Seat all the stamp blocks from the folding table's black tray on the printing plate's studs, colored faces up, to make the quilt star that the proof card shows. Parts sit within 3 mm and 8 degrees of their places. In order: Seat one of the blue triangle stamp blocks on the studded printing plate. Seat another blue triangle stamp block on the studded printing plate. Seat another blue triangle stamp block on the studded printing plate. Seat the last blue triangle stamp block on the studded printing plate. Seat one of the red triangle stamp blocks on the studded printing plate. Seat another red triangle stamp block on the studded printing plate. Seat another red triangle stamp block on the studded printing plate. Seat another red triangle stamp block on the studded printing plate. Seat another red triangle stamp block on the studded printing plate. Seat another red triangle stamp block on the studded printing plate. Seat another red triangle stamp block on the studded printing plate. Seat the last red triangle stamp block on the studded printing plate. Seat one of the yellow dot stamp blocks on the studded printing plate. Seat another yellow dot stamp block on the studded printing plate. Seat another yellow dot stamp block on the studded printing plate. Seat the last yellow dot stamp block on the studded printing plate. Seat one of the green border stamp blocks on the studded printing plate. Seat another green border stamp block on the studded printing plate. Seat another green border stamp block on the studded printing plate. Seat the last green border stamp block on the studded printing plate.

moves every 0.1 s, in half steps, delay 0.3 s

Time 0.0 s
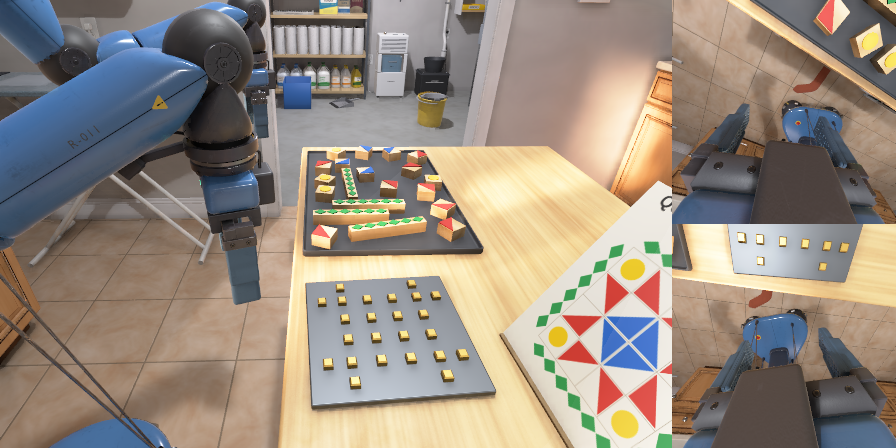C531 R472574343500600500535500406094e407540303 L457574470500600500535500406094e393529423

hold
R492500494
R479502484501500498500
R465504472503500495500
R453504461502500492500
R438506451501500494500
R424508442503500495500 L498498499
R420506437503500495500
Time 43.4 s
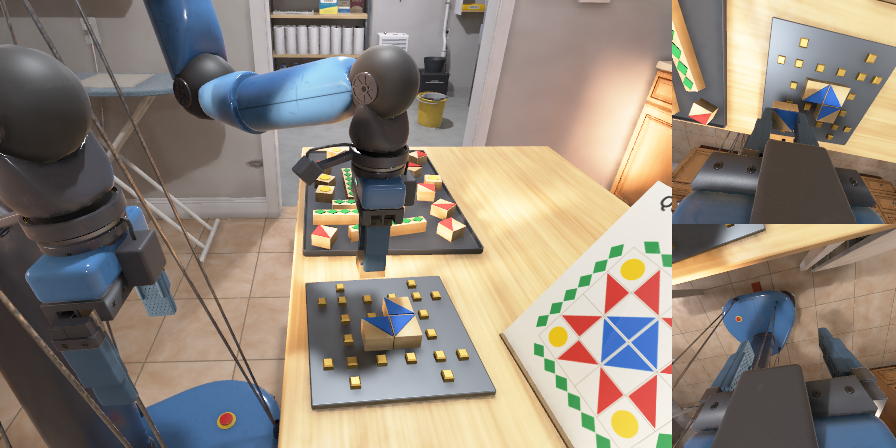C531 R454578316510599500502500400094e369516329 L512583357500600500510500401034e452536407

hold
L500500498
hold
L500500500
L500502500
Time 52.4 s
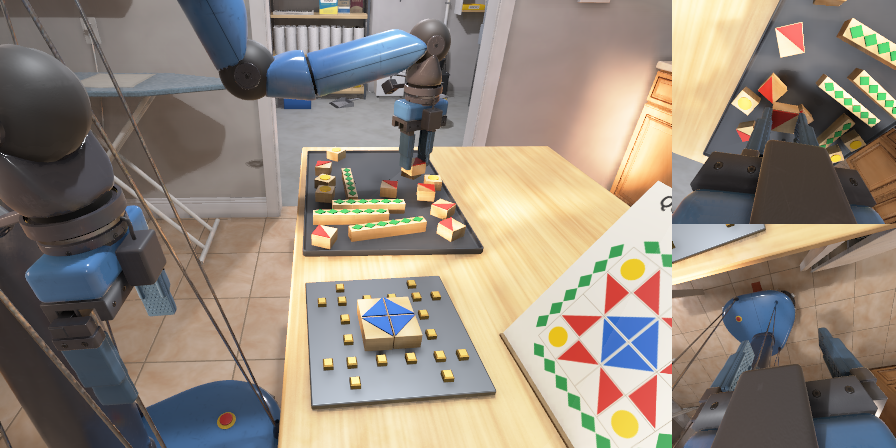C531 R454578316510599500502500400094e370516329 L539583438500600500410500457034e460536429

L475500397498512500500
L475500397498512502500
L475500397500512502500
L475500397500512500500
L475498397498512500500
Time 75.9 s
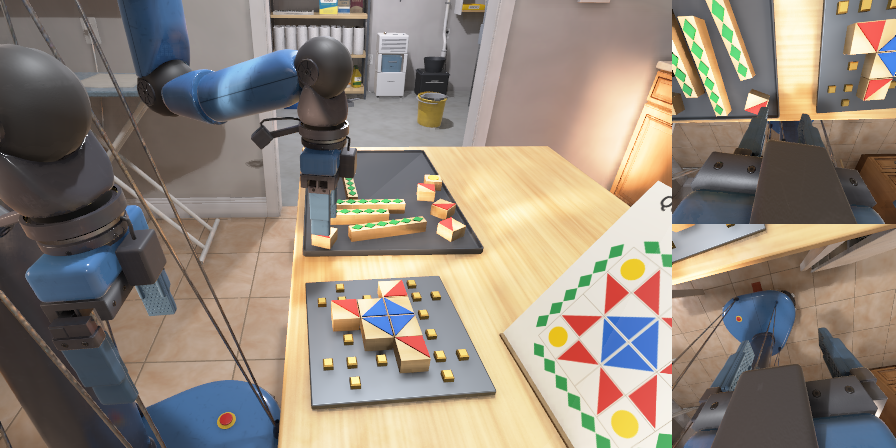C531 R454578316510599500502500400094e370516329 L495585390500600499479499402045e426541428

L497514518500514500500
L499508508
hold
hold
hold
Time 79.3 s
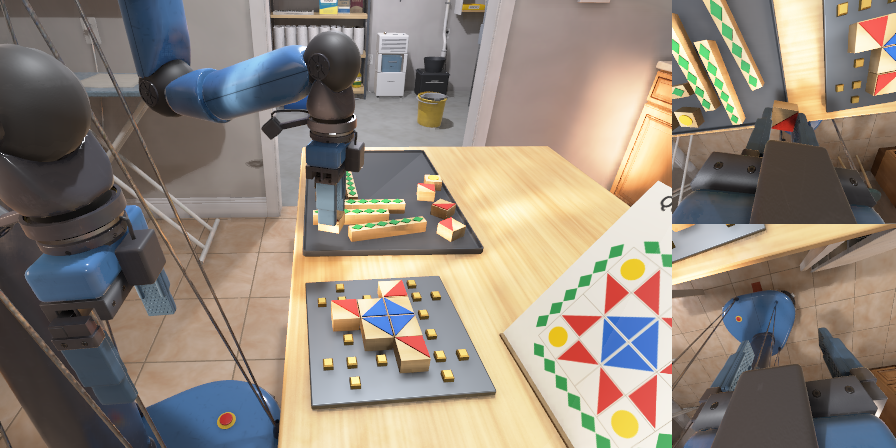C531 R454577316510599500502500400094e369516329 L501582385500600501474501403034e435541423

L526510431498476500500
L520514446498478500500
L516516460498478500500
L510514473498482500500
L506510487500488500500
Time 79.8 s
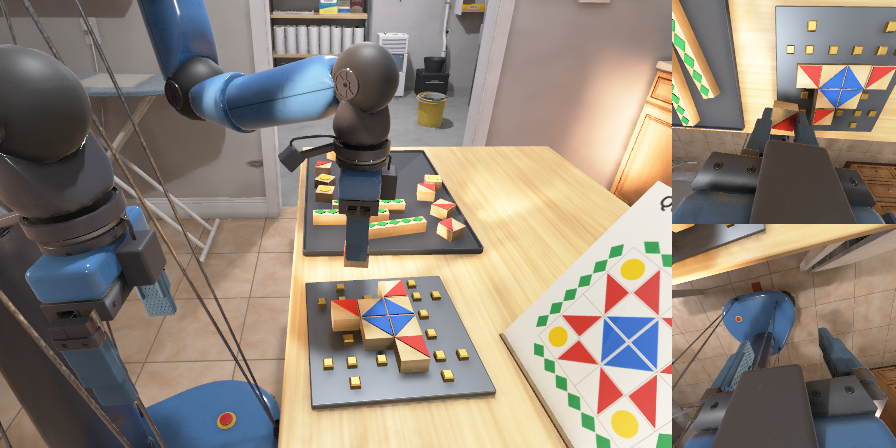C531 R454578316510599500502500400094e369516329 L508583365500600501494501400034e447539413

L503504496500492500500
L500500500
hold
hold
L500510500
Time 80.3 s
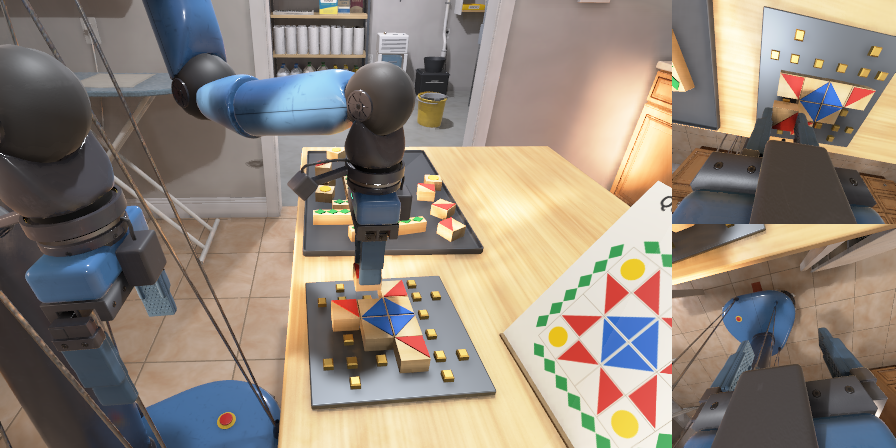C531 R454578316510599500502500400094e370516329 L511587359500600500509500400034e450537409

L500522500500500498500
L502524498
L503520496
L503516496
L502512498
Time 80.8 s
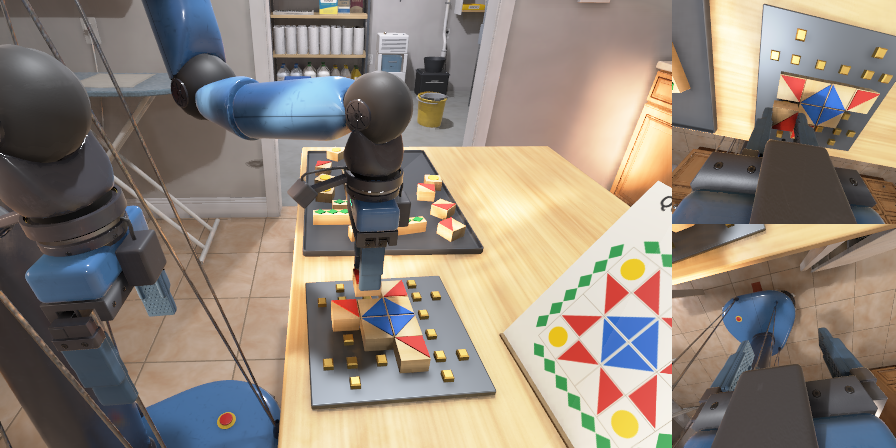C531 R454578316510599500502500400094e370516329 L511590359500600501509501400034e450537410

L502506500
L500504500500500500510
L500502500500500500508
hold
hold
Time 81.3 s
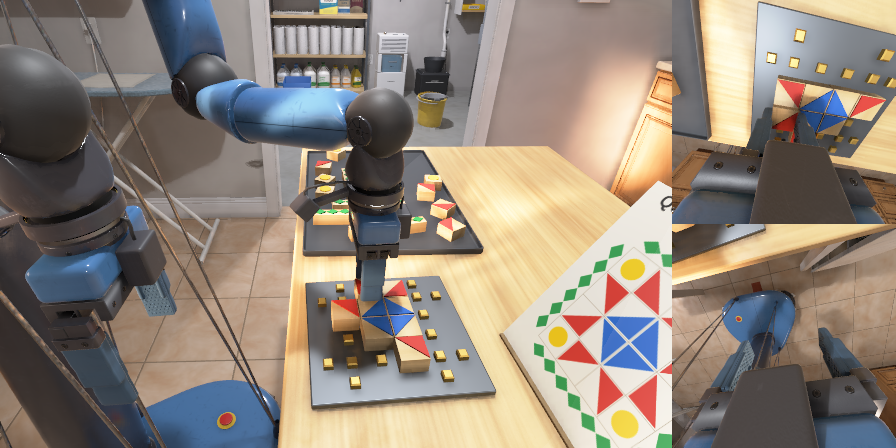C531 R454578316510599500502500400094e370516329 L512593358500600500509500400034e450537409

hold
hold
hold
hold
L500486500
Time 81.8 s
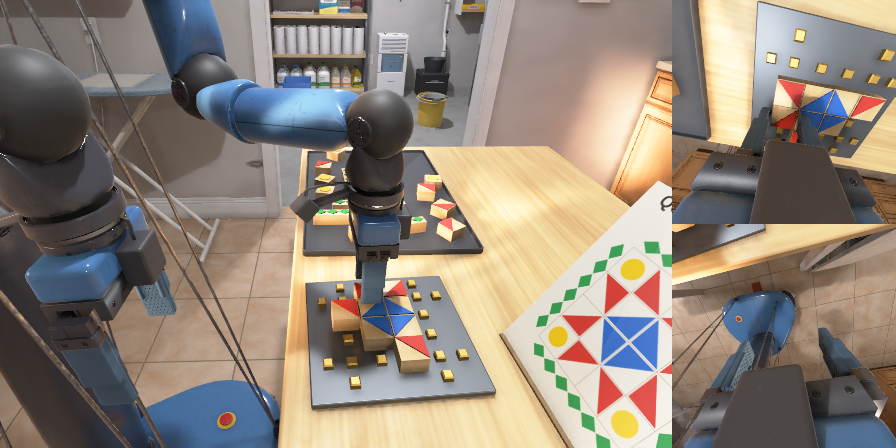C531 R454578316510599500502500400094e370516329 L512593358500600500509500400042e450537409

L499472504
L497464518500502500500
L493462535500502500503
L489470561500504500500
L488482583
L486492597500504502500
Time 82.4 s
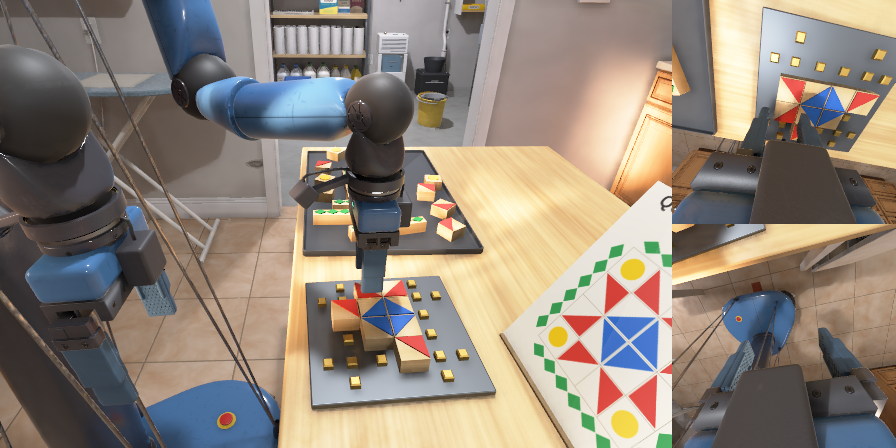C531 R454578316510599500502500400094e370516329 L511587361500600500509500400042e449538411

L485498603500506500500
L482500607502506500500
L482500607502504500500
L484500607502504500500
L484500607502506500500
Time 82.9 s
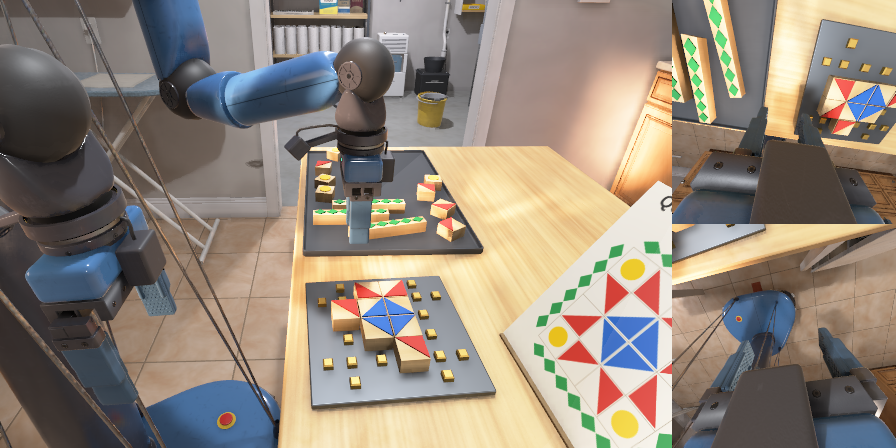C531 R454578316510599500502500400094e370516329 L507584386500600499504499400045e436541423

L484500607502506500500
L484502607502504500500
L484502607502504500500
L484500607502506500500
L484500607502506500500
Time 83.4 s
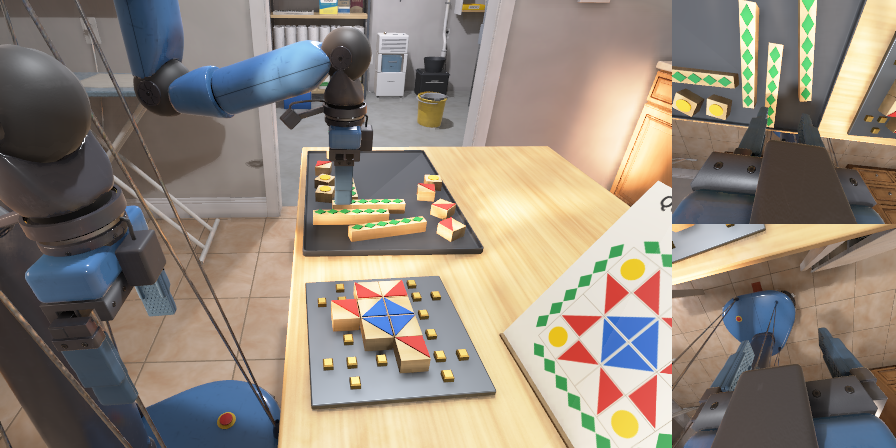C531 R454578316510599500502500400094e370516329 L503583415500600500499500400045e424541427

L484502607502504500500
L486502607502504500500
L486502607502506500500
L485506599502506500500
L487510587502504498500
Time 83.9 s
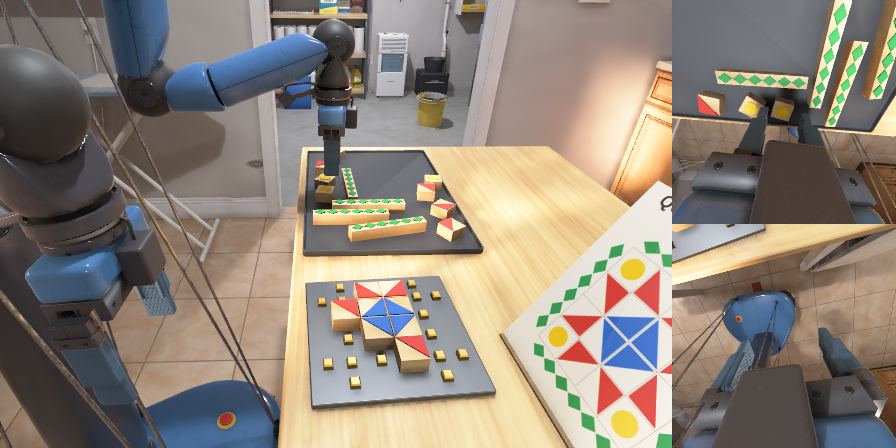C531 R454578316510599500502500400094e370516329 L498584444500600499495499400045e423541424

L492516570502504500500
L494518552502506500500
L497516534
L497512520502502500500
L499506508
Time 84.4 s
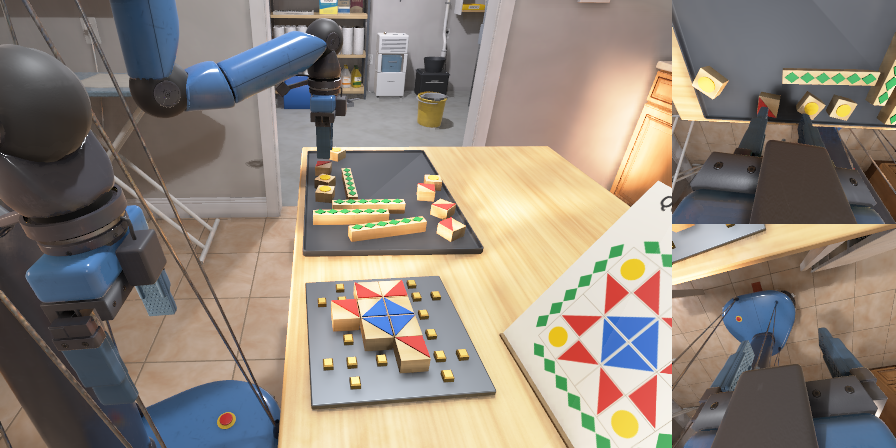C531 R454578316510599500502500400094e370516329 L494586467500600499490499401045e428541425

hold
hold
L500514502
L498528502
L498534500
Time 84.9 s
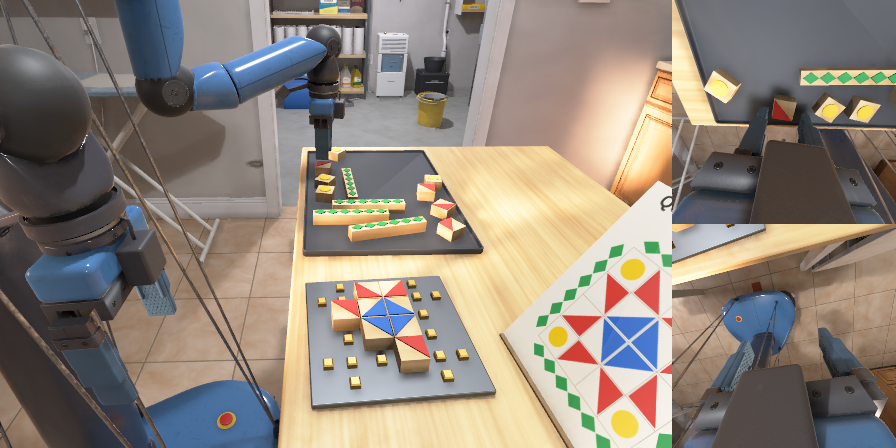C531 R454578316510599500502500400094e370516329 L494589471500600500488500401045e429541426

L498532500
L498522500
L500512500
hold
hold
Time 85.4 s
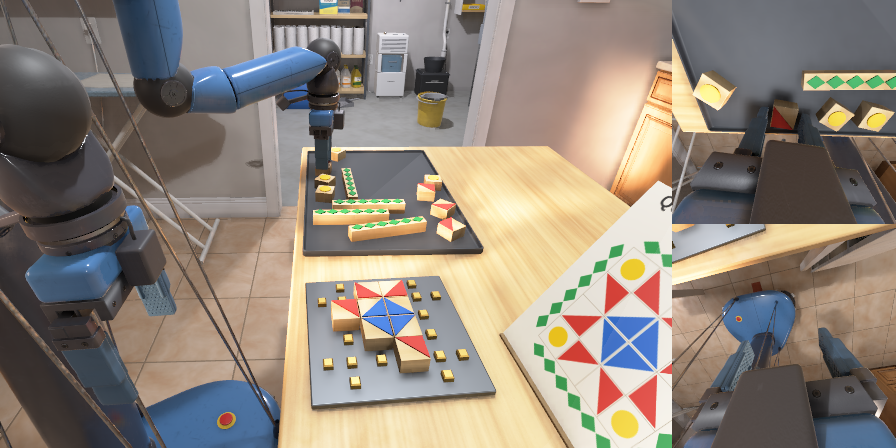C531 R454578316510599500502500400094e370516329 L493596471500600500488500401045e428541425

L500500500500500500477
hold
hold
hold
hold
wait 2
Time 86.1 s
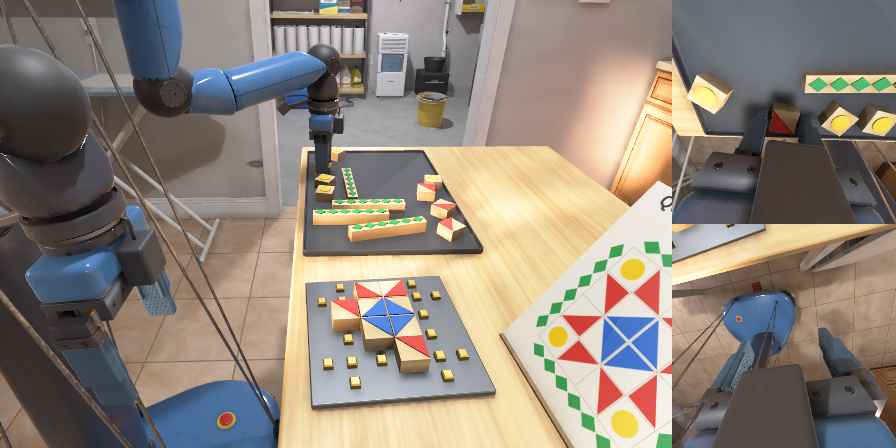C531 R454578316510599500502500400094e370516329 L493597471500600500488500401042e428541425

hold
L500486500
L500470498
L501456494
L504448486
L512454457
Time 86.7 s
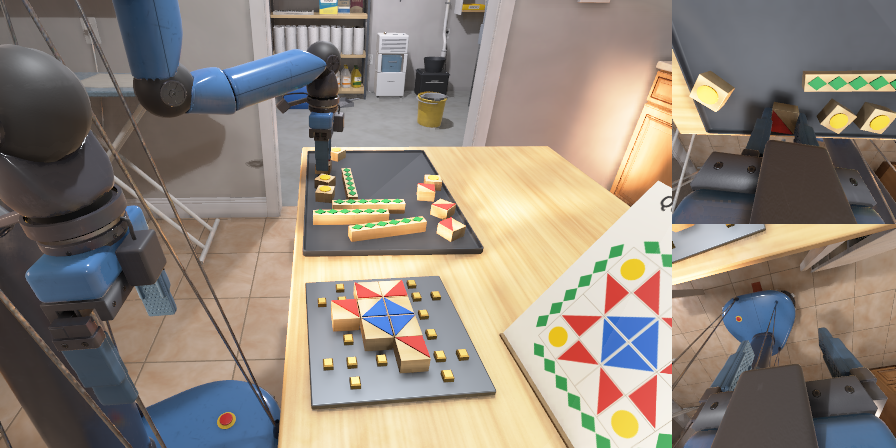C531 R454578316510599500502500400094e370516329 L494594471500600500488500401034e428541425

L523466429500498500500
L528480407500496500500
L531492397498494500500
L534500394498494500500
L534502394498496500500
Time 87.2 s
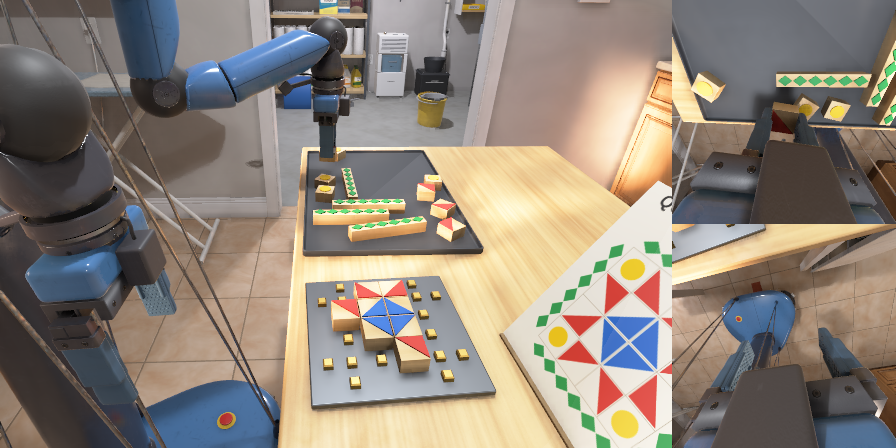C531 R454578316510599500502500400094e370516329 L497584460500600501490501401034e427541425

L534500394498496500500
L534500394498494500500
L534500394
L534500392498496500500
L534500392498494500500
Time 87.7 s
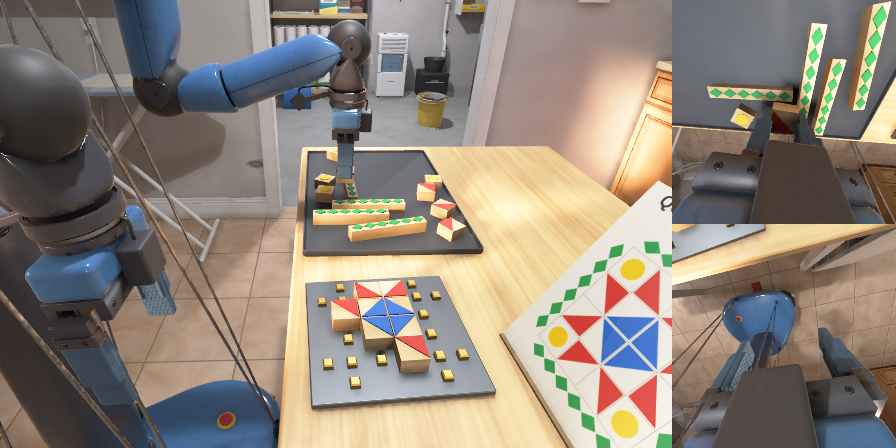C531 R454578316510599500502500400094e370516329 L506583431500600501494501400034e427541426

L534500394498494500500
L534500394498496500500
L534500392498496500500
L534500392498494500500
L534500392498494500500
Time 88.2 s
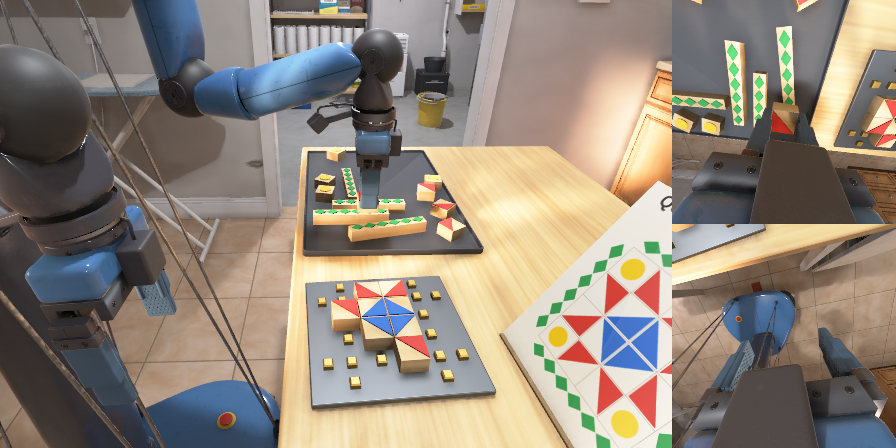C531 R454578316510599500502500400094e369516329 L516583399500600501499501400034e442540422

L534500394498496500500
L534502394498496498500
L531504401498494498500
L529508413498494500500
L522514431498496500500
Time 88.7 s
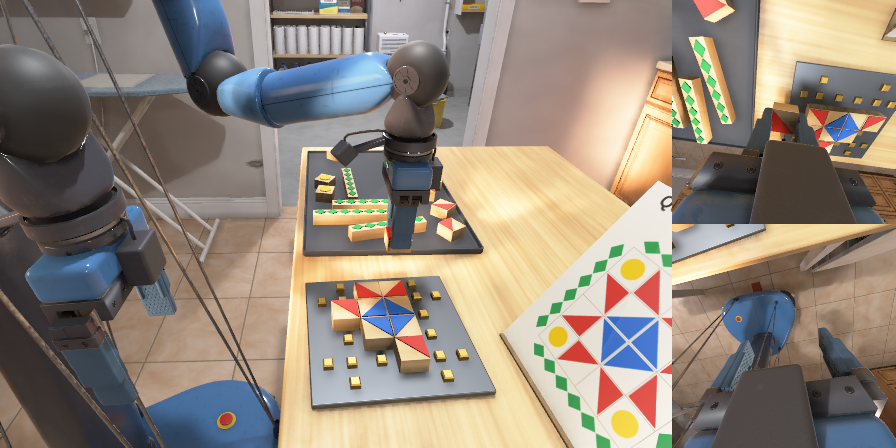C531 R454578316510599500502500400094e369516329 L525584369500600501504501400034e457535410

L516516448498496500500
L511514467500496500500
L507510483
L503506492498498500500
hold
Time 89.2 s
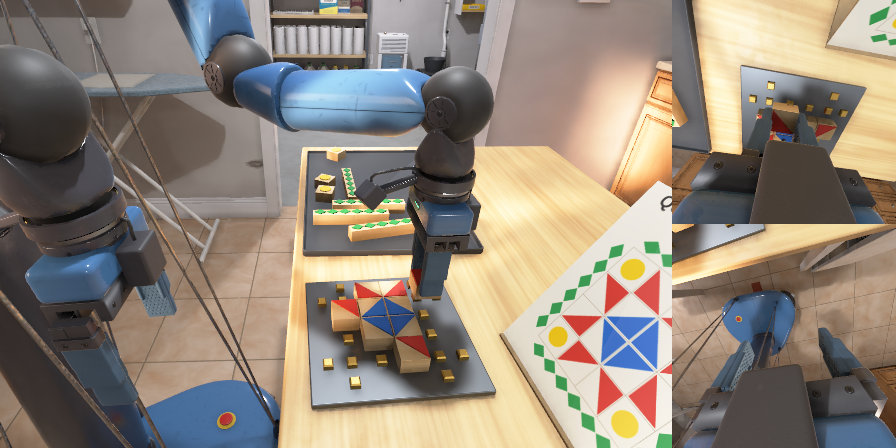C531 R454578316510599500502500400094e369516329 L531587352500600501508501400034e467529399

hold
hold
L500510500
L500522500
L498524500500500498500
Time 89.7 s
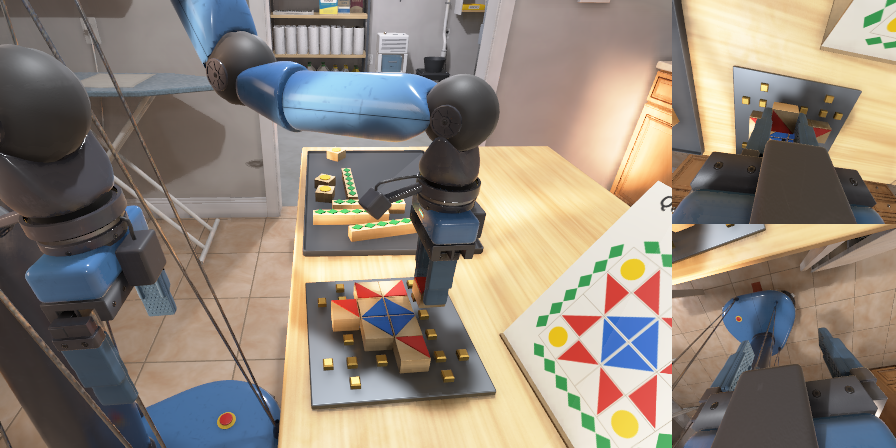C531 R454578316510599500502500400094e370516329 L531588351500600500509500400034e467528399

L496520499
L496516499
L498512500
L500512500
L500514500500500500510
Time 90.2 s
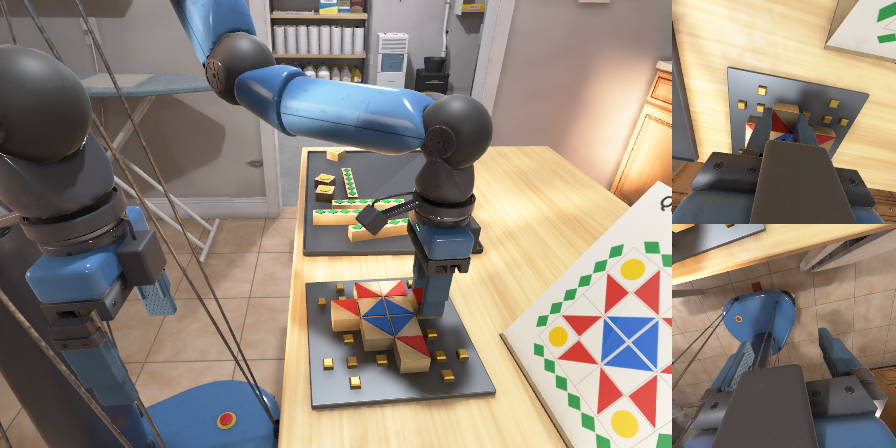C531 R454578316510599500502500400094e370516329 L531594351500600500509500400034e467529399

L500510500500500500508
hold
hold
hold
hold
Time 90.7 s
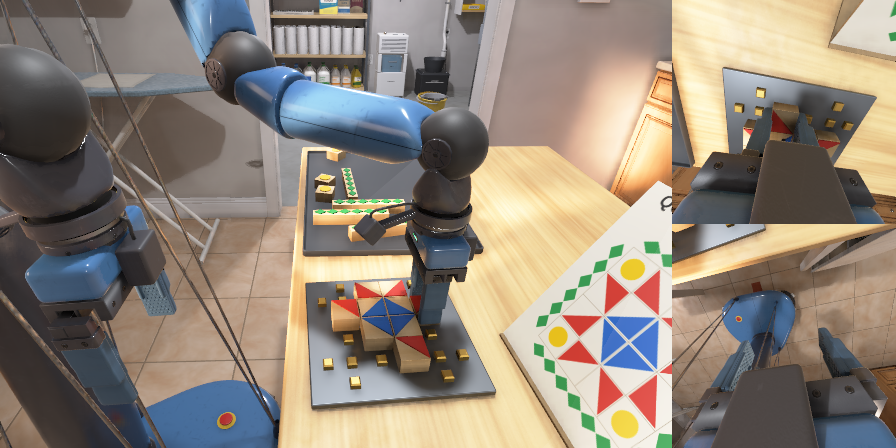C531 R454578316510599500502500400094e370516329 L530596351500600500509500400034e467528399

hold
hold
L500486500
L502472502
L503458507
L505450519500500500503
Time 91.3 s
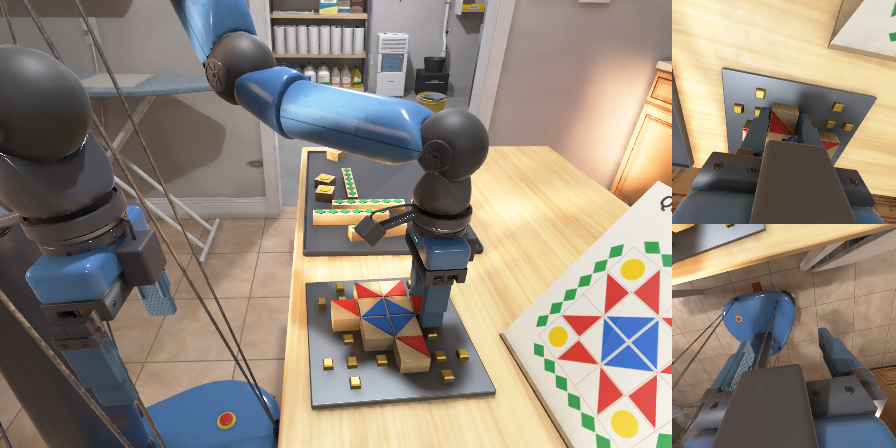C531 R454578316510599500502500400094e370516329 L531596351500600500509500400042e467529399

L514456544500492500500
L522470572500484500500
L529484591502478502500
L534494600502474502500
L533500602500474500500
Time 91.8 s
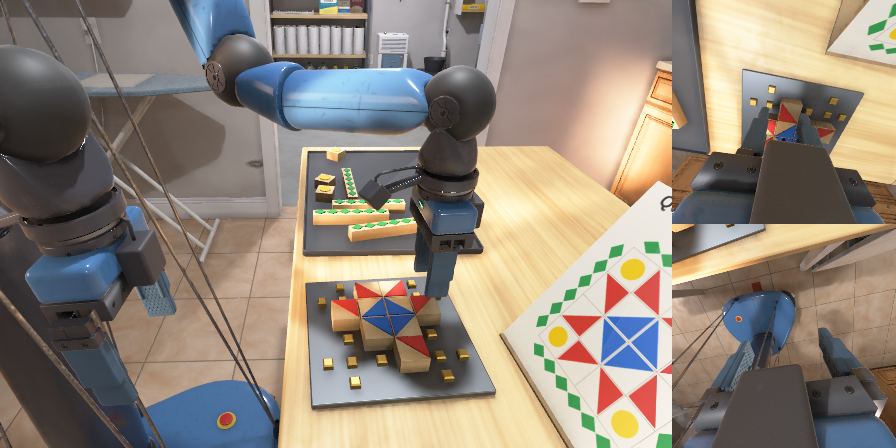C531 R454578316510599500502500400094e370516329 L532586356501600500512500401042e466530402

L531500602500474500500
L531498602502472500500
L531498602502472500500
L533500602500474498500
L534502600500474498500
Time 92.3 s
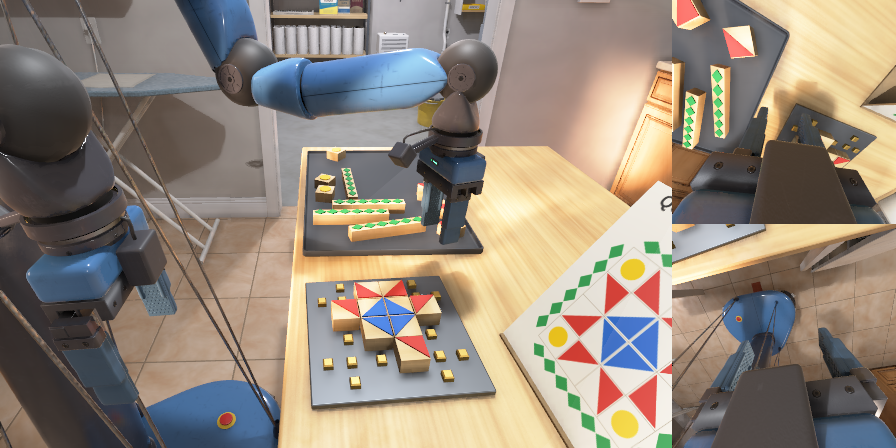C531 R455578316510599500502500400094e370516329 L542584386500600500537500407045e467532414

L531506593502474500500
L526510583502474500500
L521514566500474500500
L515516549500474500500
L510514530502478498500
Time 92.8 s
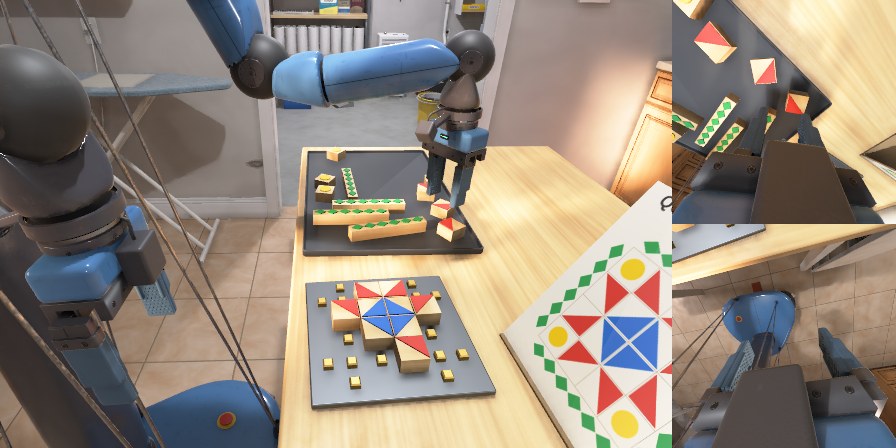C531 R454578316510599500502500400094e370516329 L550585413500600500559500420045e471531422

L506510517502484498500
L503506507500492500500
hold
L500500500
hold
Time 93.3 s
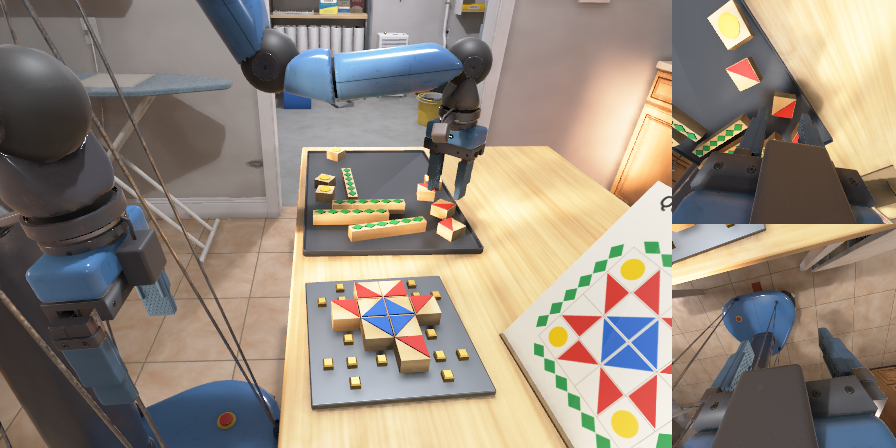C531 R454578316510599500502500400094e370516329 L553589423500600500574500433045e473530425

L498502500
L500510500
L500522500500498500500
L500528500
L500528500
L500520500
